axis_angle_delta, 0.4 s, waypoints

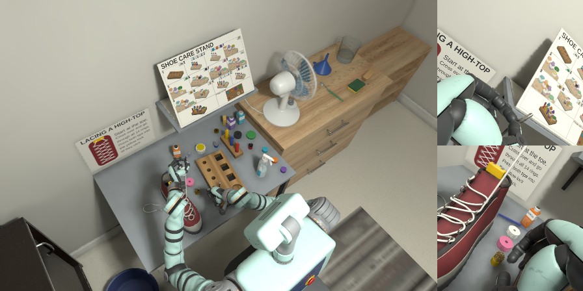R 451 -20 144, 11 26 -96, 99 -6 10, 6, tips 15 26 90, 15 53 92, 6 37 62. L 573 20 374, 26 -96 -6, -96 -26 6, 0, tips 15 -31 91, 16 -44 92, 5 -37 55. Base. Camera -18 365 1505, 42 -36 -83, -62 -78 3

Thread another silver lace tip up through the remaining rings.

right position: 0.0 0.0 0.0; gripper: 0.7; thumb: 0.0 0.0 0.0; index: 0.1 0.0 0.0; middle: 0.0 0.0 0.0
left position: 0.5 2.1 5.5; rotation: -0.83 0.05 0.55 6.0; gripper: 0.0; thumb: 0.1 -0.4 -0.2; index: 0.1 0.4 -0.2; middle: 0.0 0.0 0.0
